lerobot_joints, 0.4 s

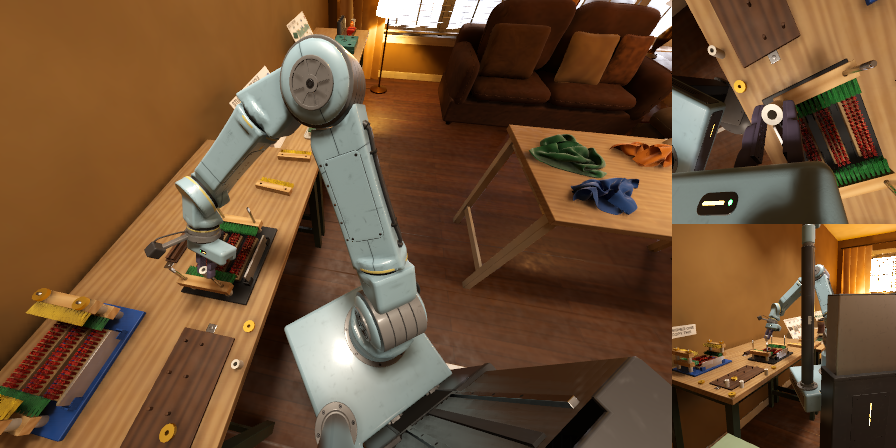R joints 6 34 53 118 -1 44 75, 357 323 966, -32 44 -84, 81 59 0, 19. Torso joints 488. Camera 4 150 1466, 52 -28 -81, -47 -88 0
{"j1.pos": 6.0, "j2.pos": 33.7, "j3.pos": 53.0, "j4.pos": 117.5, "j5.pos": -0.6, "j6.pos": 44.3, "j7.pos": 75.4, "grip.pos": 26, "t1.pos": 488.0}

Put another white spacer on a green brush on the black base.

{"j1.pos": 5.4, "j2.pos": 34.7, "j3.pos": 52.3, "j4.pos": 118.1, "j5.pos": -0.5, "j6.pos": 42.6, "j7.pos": 75.5, "grip.pos": 0, "t1.pos": 488.1}
